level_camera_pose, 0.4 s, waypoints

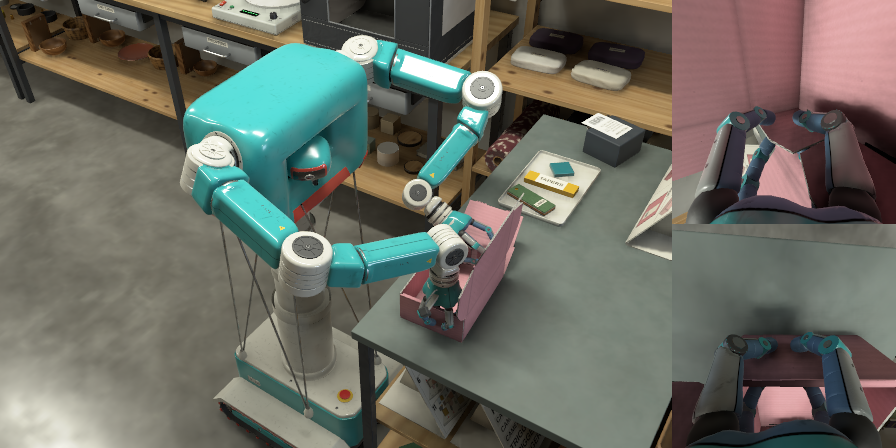R 162 1167 1043, 0 100 0, -22 0 97, 32, tips 0 -19 121, 19 0 120, 0 26 121, -26 0 120. L 287 1152 1227, 73 48 -49, -68 62 -40, 31, tips 0 22 123, 22 0 123, 0 -22 123, -22 0 123. Base. Camera 1206, -4 65 76, 100 6 0
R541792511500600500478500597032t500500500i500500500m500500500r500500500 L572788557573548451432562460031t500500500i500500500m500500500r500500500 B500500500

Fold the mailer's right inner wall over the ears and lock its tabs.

R540795510498600499478500598017t500504499i492500497m500492498r507500499 L571781557573548451433562460032t500501500i501500500r499500500
